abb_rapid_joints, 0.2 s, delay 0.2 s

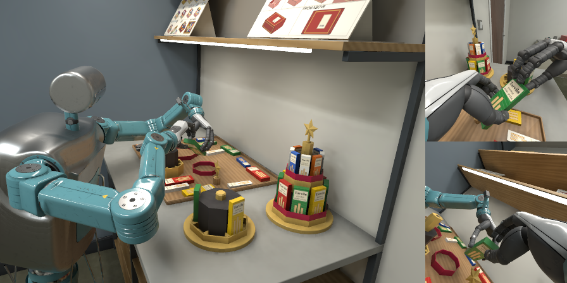R joints 103 28 -76 123 26 -38 67, 491 111 216, 37 67 -64, 33 55 77, 31, tips 15 24 125, 21 70 125, 4 70 125. L joints 82 50 -34 102 103 -81 32, 523 165 174, -32 -55 -77, -87 50 0, 40, tips 15 -19 124, 21 -74 125, 4 -74 125. Torso joints 160. Base. Camera 527 -943 568, 5 95 -32, 100 -4 3
T_ROB_R: MoveAbsJ [102.8,28.1,-75.8,123.4,25.9,-37.8,67.1], vmax, fine, tool0;
T_ROB_R: g_MoveTo 31.0;
T_ROB_R: Set_thumb [15.3,23.8,124.5];
T_ROB_R: Set_index [21.4,70.0,125.3];
T_ROB_R: Set_middle [3.6,69.8,125.2];
T_ROB_L: MoveAbsJ [82.0,49.6,-34.4,102.0,103.0,-81.1,31.6], vmax, fine, tool0;
T_ROB_L: g_MoveTo 40.2;
T_ROB_L: Set_thumb [15.0,-18.9,124.2];
T_ROB_L: Set_index [20.6,-74.1,125.4];
T_ROB_L: Set_middle [3.9,-74.1,125.4];
Set_torso [160.2];
Set_base [0.0,0.0,0.0];

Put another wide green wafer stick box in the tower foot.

T_ROB_R: MoveAbsJ [100.1,26.4,-75.6,121.5,23.1,-36.8,67.3], vmax, fine, tool0;
T_ROB_R: g_MoveTo 16.7;
T_ROB_R: Set_thumb [15.3,30.4,124.5];
T_ROB_R: Set_index [21.4,62.0,125.3];
T_ROB_R: Set_middle [3.6,62.0,125.2];
T_ROB_L: g_MoveTo 25.3;
T_ROB_L: Set_thumb [15.4,-29.5,122.5];
T_ROB_L: Set_index [20.3,-66.9,124.4];
T_ROB_L: Set_middle [4.1,-69.9,124.4];
